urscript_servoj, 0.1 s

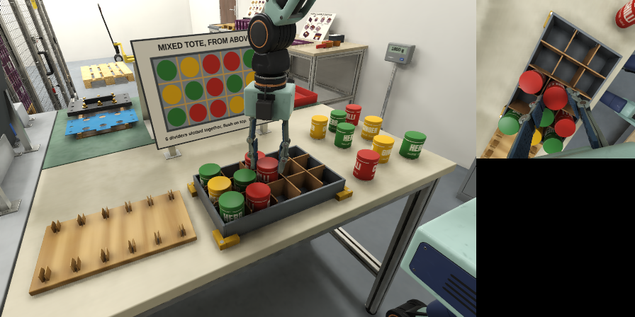R joints -33 29 -12 114 9 38 60, 434 175 95, 0 0 -100, -70 -71 0, 52. Torso joints 376. Base. Camera -17 454 436, 77 -35 -53, -43 -90 -4
servoj([-0.5831, 0.4983, -0.2086, 1.9964, 0.1598, 0.6599, 1.0531])
rq_move(159)
set_torso([0.376])
set_base([0.000, 0.000, 0.0000])

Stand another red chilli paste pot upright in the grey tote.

servoj([-0.5769, 0.5218, -0.2018, 2.0009, 0.1679, 0.6310, 1.0462])
rq_move(173)
